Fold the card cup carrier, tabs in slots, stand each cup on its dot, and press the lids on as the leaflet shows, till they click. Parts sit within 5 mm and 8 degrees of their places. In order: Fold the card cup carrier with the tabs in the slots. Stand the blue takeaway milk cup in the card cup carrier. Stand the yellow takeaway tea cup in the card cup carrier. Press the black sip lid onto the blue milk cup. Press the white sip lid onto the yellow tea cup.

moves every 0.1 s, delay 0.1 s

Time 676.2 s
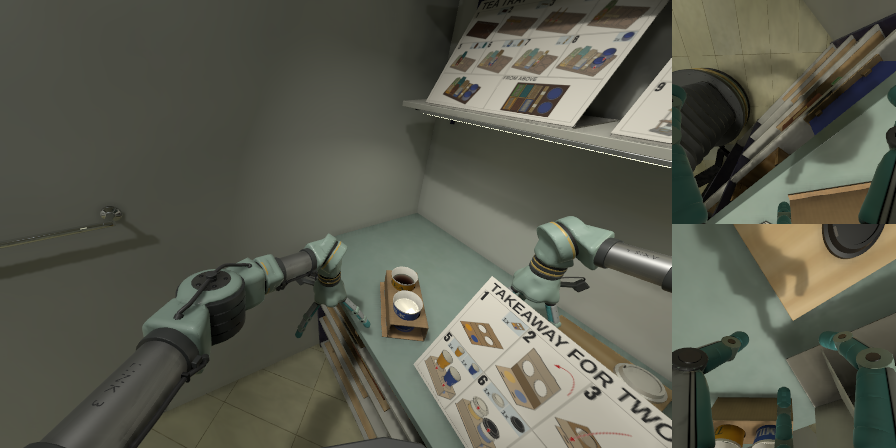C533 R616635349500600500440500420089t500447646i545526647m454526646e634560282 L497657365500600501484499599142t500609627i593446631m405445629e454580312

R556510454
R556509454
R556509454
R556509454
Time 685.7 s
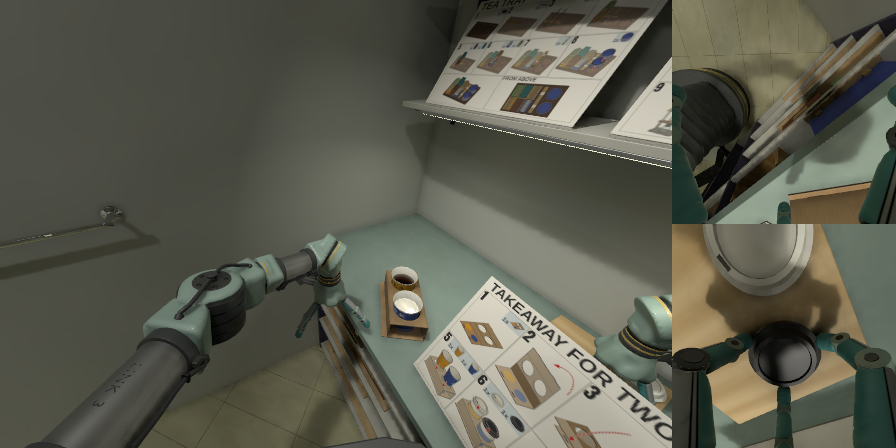C533 R654658321501600500440500420081t500452646i542524646m458524646e643564260 L497657366500600501484499599142t500609627i593446631m405445629e454580312

Ri499499501
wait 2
R499498499t500505500i499500500m504498500
hold
R499498499501500501500t500500501i500501500m504498500
Rt500502500i496497500
Rt500506499i491494499m507496499
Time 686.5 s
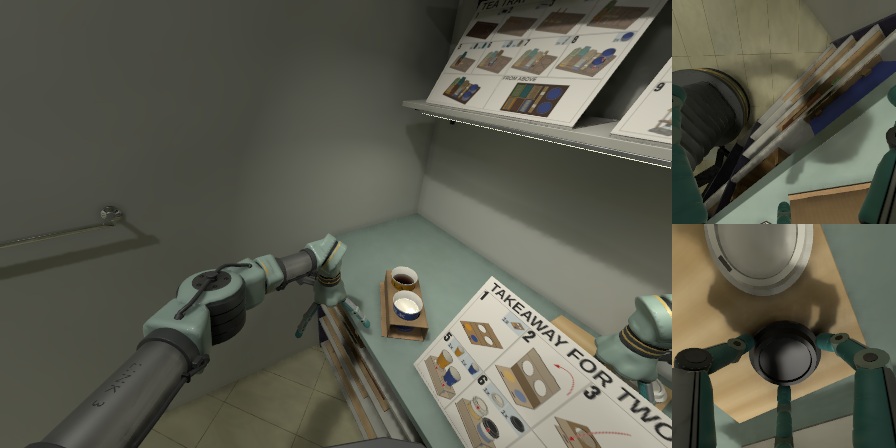C533 R654658321500600500440500420078t500454647i542524647m460523646e643564260 L497657366500600501484499599142t500609627i593446631m405445629e454580312

Rm506496499
Rt500507499i491495499m507496499
Rt500507499i490495499m508495499
Rt500507499i490495499m509495499
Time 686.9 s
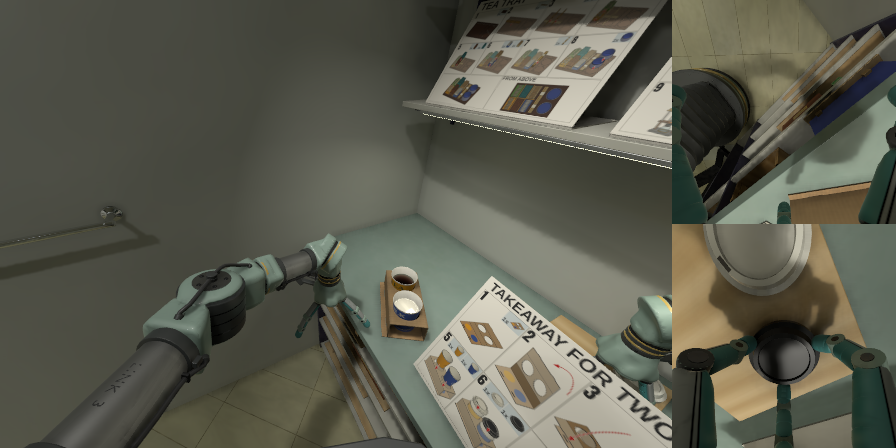C533 R654658321500600500440500420070t500457646i538521646m463521646e643564259 L497657366500600501484499599142t500609627i593446631m405445629e454580312

Rt500508499i489494498m511494498
R499499499i488494498
R499498499
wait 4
R499495499
R499491499
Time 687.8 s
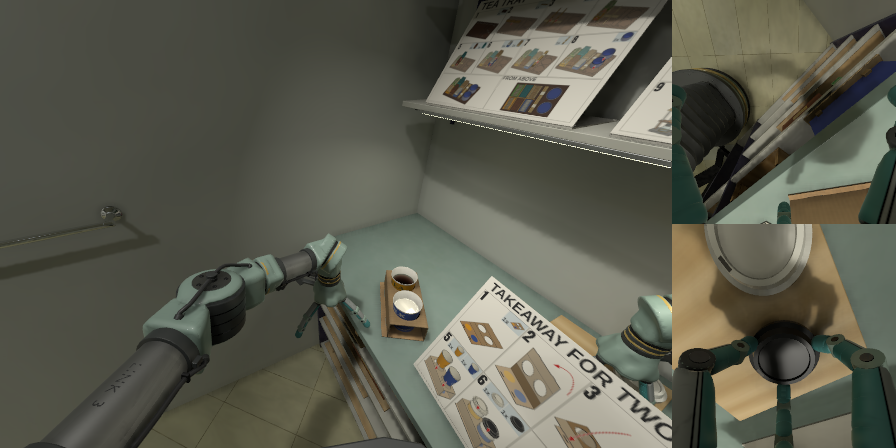C533 R654657321500600500440500420069t500458646i538522646m463521646e643564259 L497657366500600501484499599142t500609627i593446631m405445629e454580312

R499480500500495499500
R496470502500491499500
R484463511500487500500
R471463522500486500500
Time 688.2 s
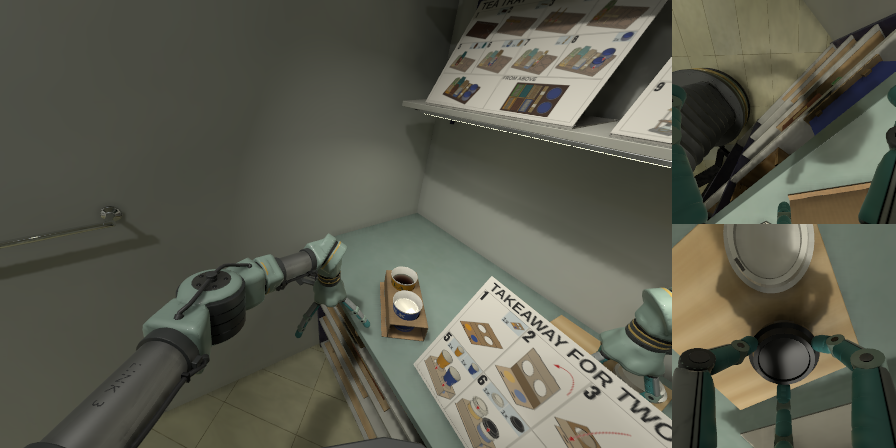C533 R653651321500600500445500416069t500458646i538522646m463521646e644563257 L497657366500600501484499599142t500609627i593446631m405445629e453580312

R458467533500486500500
R451472540500487500500
R448476543500488500500
R446477544500488500500
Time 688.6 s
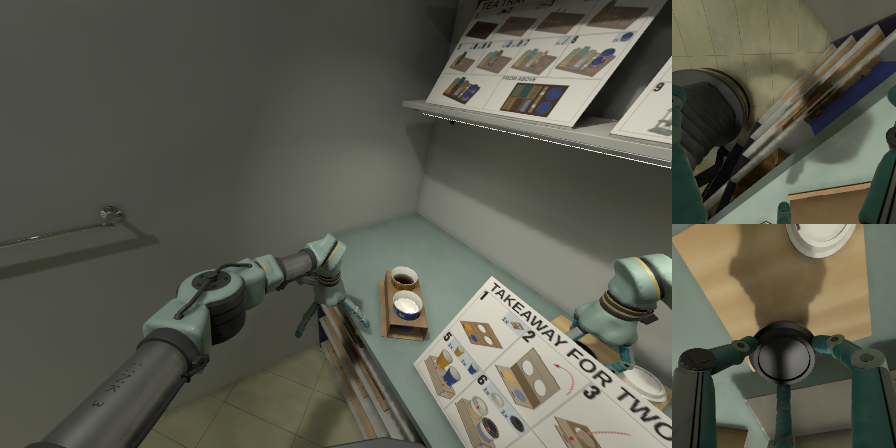C533 R641641332500600501459500409069t500458646i538522646m463521646e643562262 L497657366500600501484499599142t500609627i593446631m405445629e454580312

R446478543500488500500
R445477544500488500500
R445477544500488500500e475496550
R445477544500488500500e471494552
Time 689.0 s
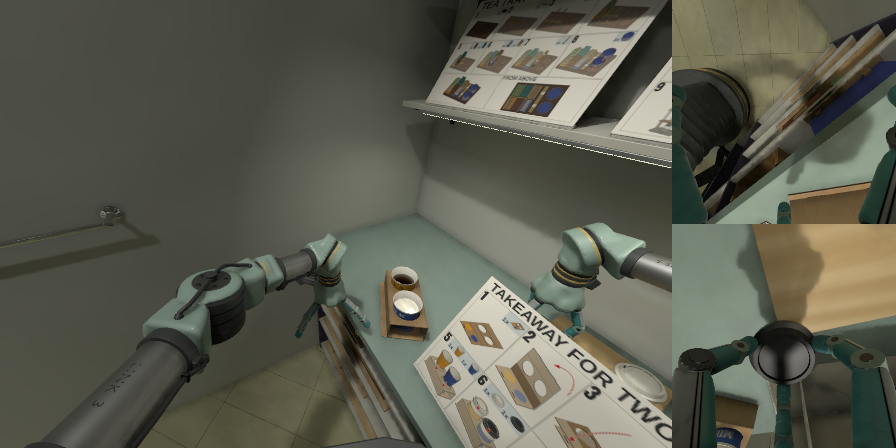C533 R623635347500600500472500404069t500458646i538522646m463521646e638563276 L497657366500600501484499599142t500609627i593446631m405445629e454580312

R444478542500487500500e468492551
R443479540500486500500
R439481534501484500500
R436483528501481500500
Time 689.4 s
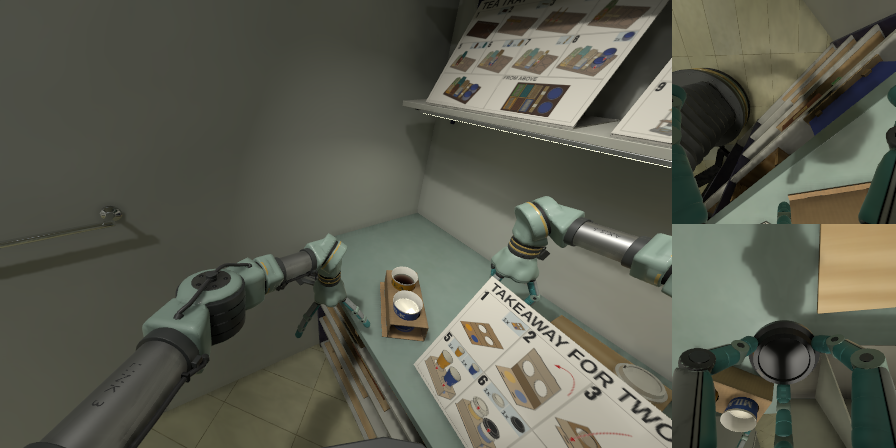C533 R605628361500600500486500401069t500458646i538522646m463521646e628560292 L497657365500600501484499599142t500609627i593446631m405445629e454580312

R434488517501478500500
R434492508500476500500
R435496501500476500500
R436498497500477500500
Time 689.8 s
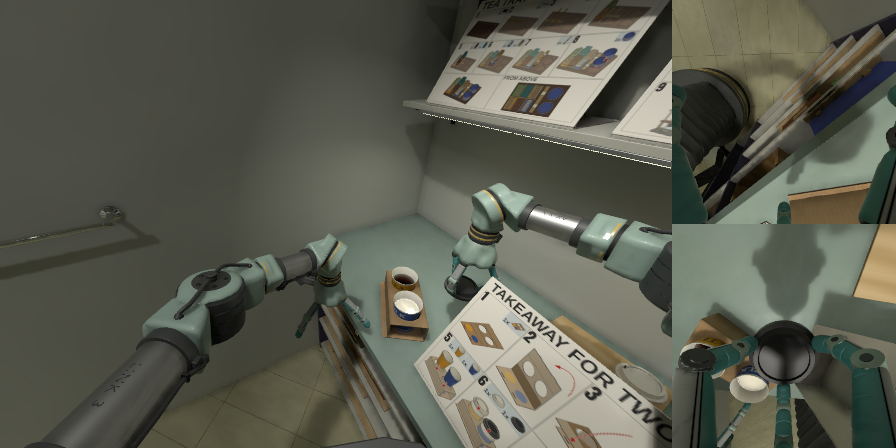C533 R584625367500600500511500401069t500458646i538522646m463521646e618559303 L498657365500600501484499599142t500609627i593446631m405445629e454580312

R439499496500480500500
R441499495501482500500
R443500495501484500500
R446500495500485500500
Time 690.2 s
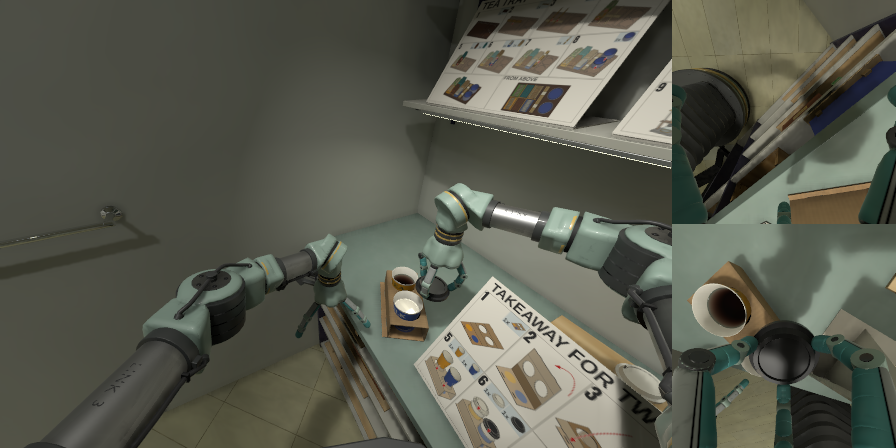C533 R565625366500600501533500406069t500458646i538522646m463521646e610558310 L498657365500600501484499599142t500609627i593446631m405445629e454580312

R462499497500489500500
R479498498
R493498498
hold
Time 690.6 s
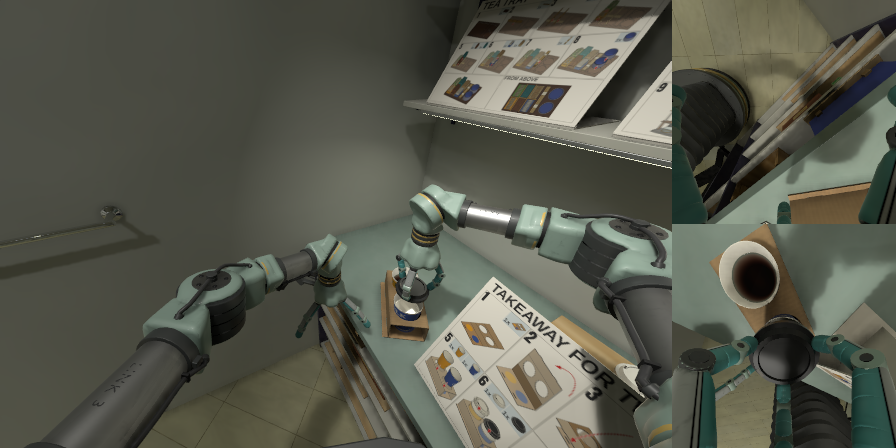C533 R553625365500600501544500410069t500458646i538522646m463521646e603558315 L498657365500600501484499599142t500609627i593446631m405445629e454580312

hold
hold
hold
R498508499
R498517498
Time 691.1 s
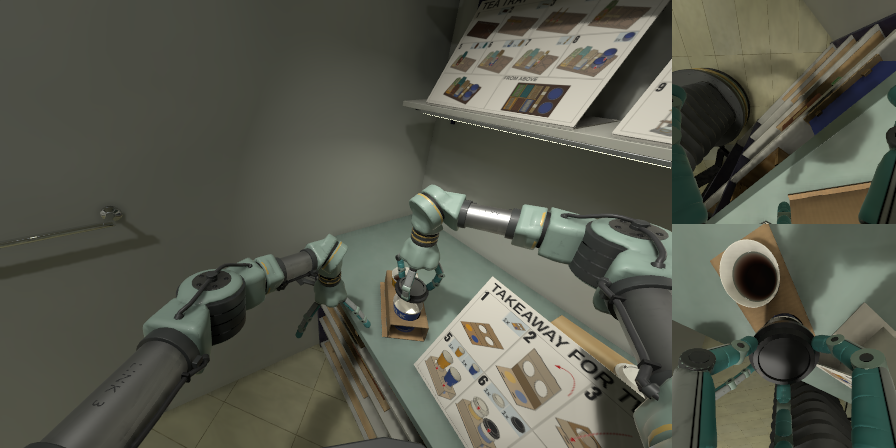C533 R553625365500600501544501410069t500458646i538522646m463521646e603558315 L498657365500600501484499599142t500609627i593446631m405445629e454580312

R498525498499500500500
R498527498
R498522499
R499517498
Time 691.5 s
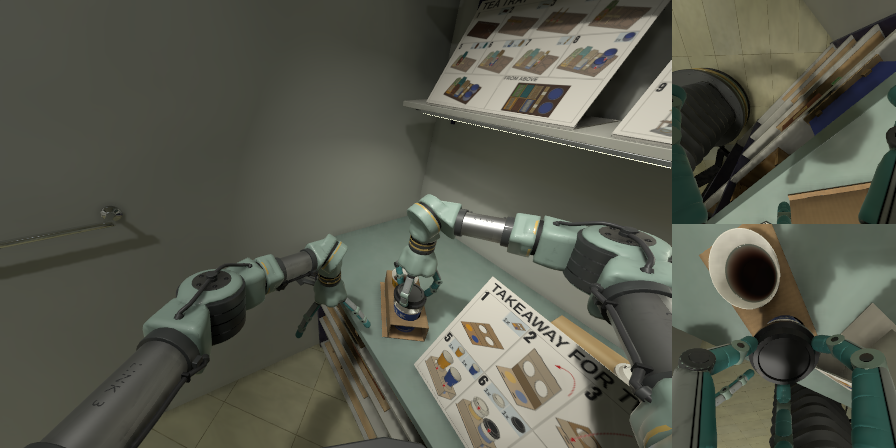C533 R552632365500600500544500410069t500458646i538522646m463521646e602562316 L498657365500600501484499599142t500609627i593446631m405445629e454580312

R499511499
R499510498
R499509498
R499508499
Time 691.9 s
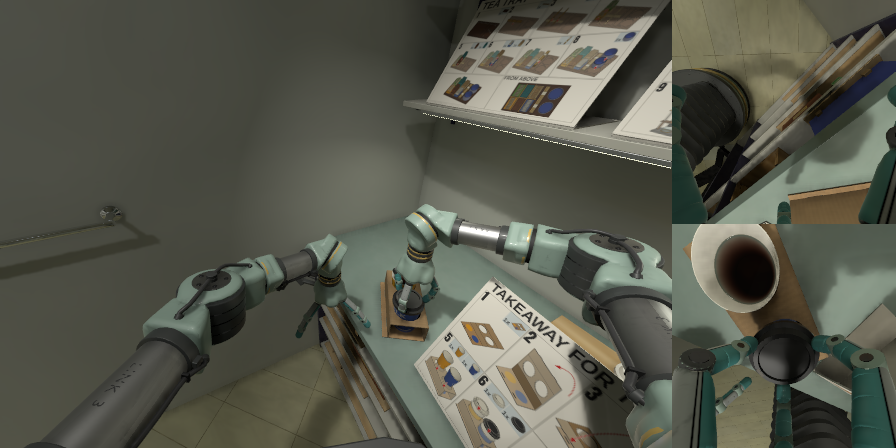C533 R552637365500600500544500410069t500459646i538522646m463521646e601565316 L498657365500600501484499599142t500609627i593446631m405445629e454580312

hold
hold
R500504499
R500501498
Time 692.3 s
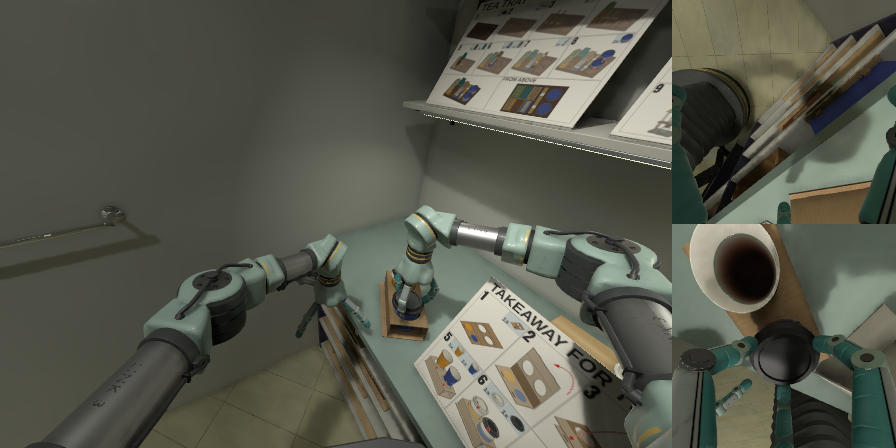C533 R552638366500600500544500410069t500459646i538522646m463521646e601566317 L498657366500600501484499599142t500609627i593446631m405445629e455580313

R500500498
hold
hold
R499498498
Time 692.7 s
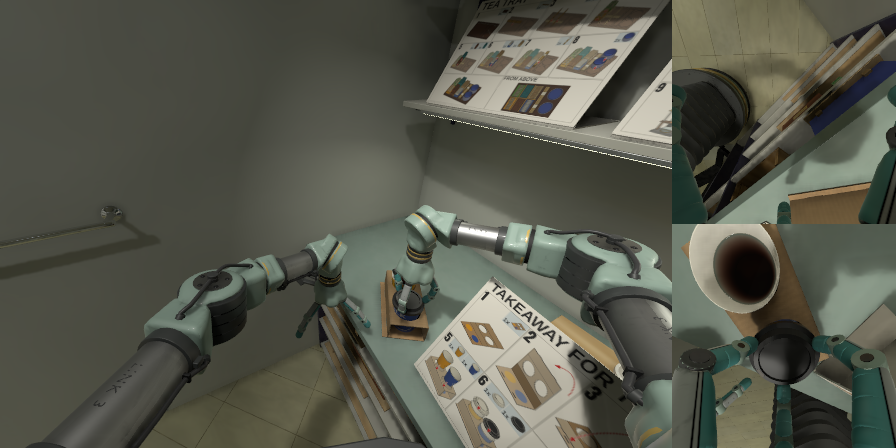C533 R552638365500600499544499410069t500459646i538522646m463521646e601565316 L498657366500600501484499599142t500609627i593446631m405445629e454580312

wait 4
Rt500504499i492495499m508496499
Rt500496500i500499500m500501500
Rt500490500i507503500m493505500
Rt500489500i508505500m491506500
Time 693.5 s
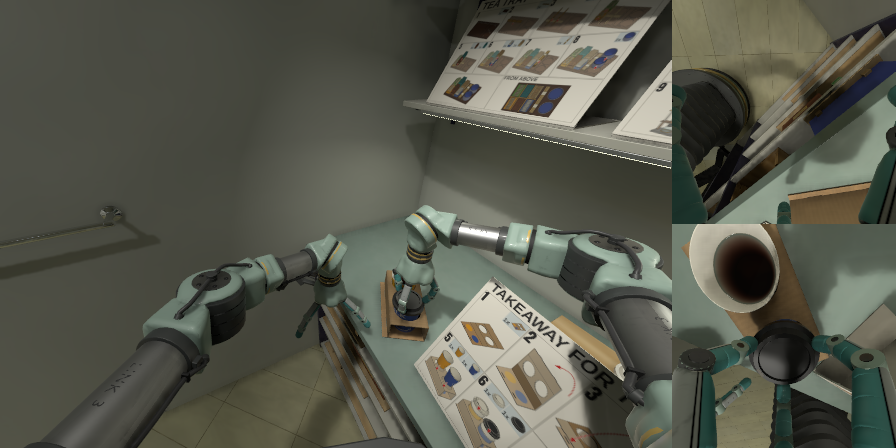C533 R552638365500600500544500410070t500458646i538522646m463521646e601565316 L498657365500600501484499599142t500609627i593446631m405445629e454580312

Ri509505500
Ri504503500m496502500
Rt500499500i501501500
R500497499
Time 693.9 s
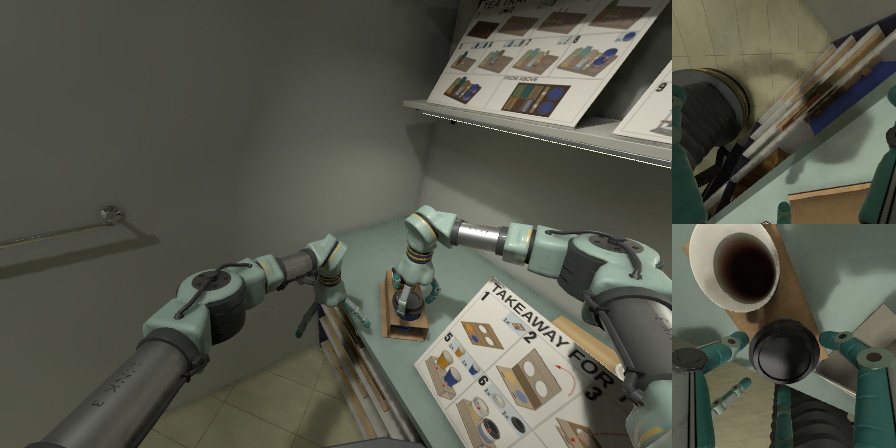C533 R552638365500600500544500410090t500447646i546527647m455526646e601565316 L498657365500600501484499599142t500609627i593446631m405445629e454580312

R500486499
R502471500
R516465502500497500500
R533470504500494500500
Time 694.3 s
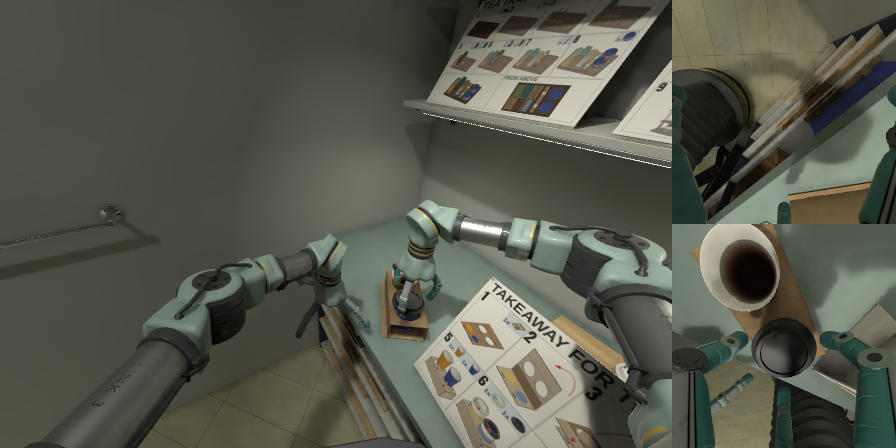C533 R553633365500600500545500410090t500447646i546527647m454526646e602563316 L498657365500600501484499599142t500609627i593446631m405445629e454580312

R551481507500491500500
R560490508500489500500
R565496508500488500500
R566499505500488500500
